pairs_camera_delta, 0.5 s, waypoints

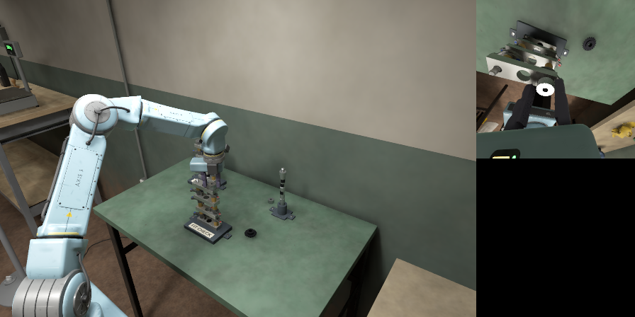R -71 81 1054, 5 88 48, 99 1 -13, 33. Base. Camera 767, -5 -88 -47

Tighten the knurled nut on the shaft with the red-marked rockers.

position x=-7 y=-7 z=+12 rotation rx=-2.5 ry=-53.4 rz=-29.4 | base forward=+0 left=+0 turn_left=+0.0
